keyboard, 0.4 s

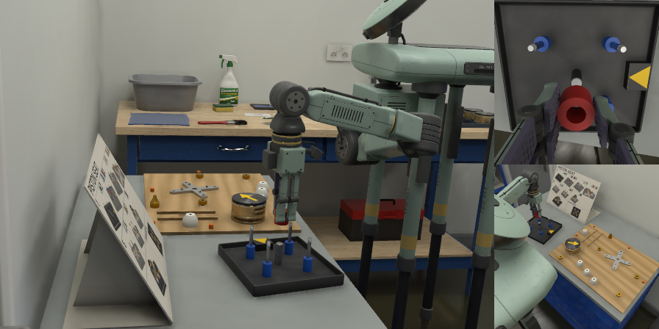R 98 425 1248, 0 100 0, -37 0 93, 30. Base. Camera 1415, 1 25 97, 100 -5 0

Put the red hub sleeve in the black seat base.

> a1 f20 w1 x10
